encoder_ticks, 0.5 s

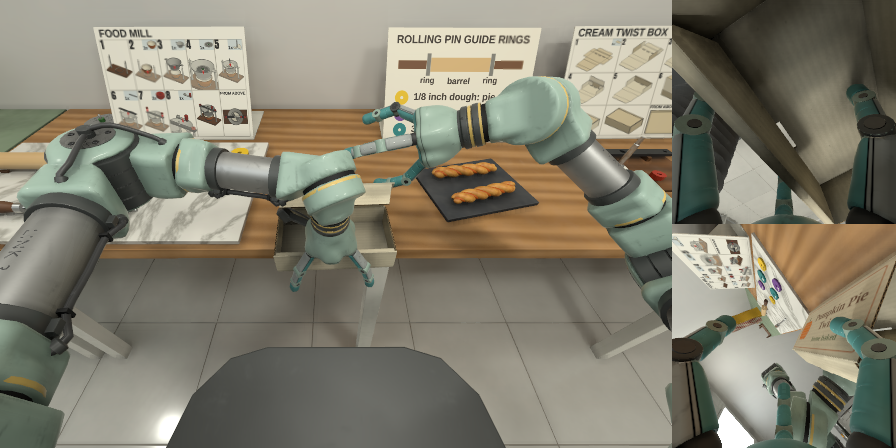R joints 68 43 -48 110 -103 68 28, 550 -57 192, 29 85 -44, -89 7 -45, 116, tips 0 -67 147, 56 33 147, -58 33 147. L joints 91 16 -94 113 -135 107 68, 450 8 0, 16 0 -99, 98 6 16, 142, tips 0 82 146, 71 -41 147, -71 -41 147. Torso joints 248. Base. Head 0 46. Camera 124 -1 465, 68 0 -73, 0 -100 0
2824,2533,1507,3295,871,2817,2370,116,0,-67,147,56,33,147,-58,33,147,3083,2227,980,3338,514,3261,2817,142,0,82,146,71,-41,147,-71,-41,147,248,0,0,2048,2047,2570

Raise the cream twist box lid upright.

2842,2550,1517,3126,974,2876,2160,80,0,-53,147,38,22,147,-40,23,147,3086,2228,987,3324,540,3265,2798,130,0,74,147,62,-36,147,-62,-36,147,247,0,0,2048,2046,2569
